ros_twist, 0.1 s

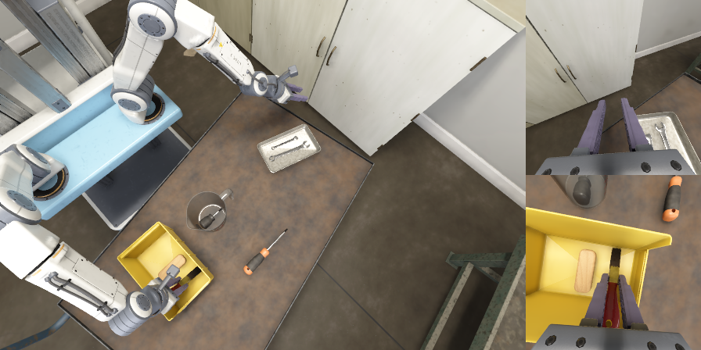R 789 -103 679, 2 24 -97, 100 7 4, 19. L 619 605 762, 26 73 -63, 94 -34 0, 28. Camera 881 82 1539, -18 26 -95, 71 70 6

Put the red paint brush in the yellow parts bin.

right_twist: {linear: {x: 0.000, y: 0.000, z: 0.000}, angular: {x: 0.00, y: 0.00, z: 0.00}}
right_gripper: {position: 0.000}
left_twist: {linear: {x: 0.000, y: 0.000, z: 0.000}, angular: {x: 0.00, y: 0.00, z: 0.00}}
left_gripper: {position: 0.028}
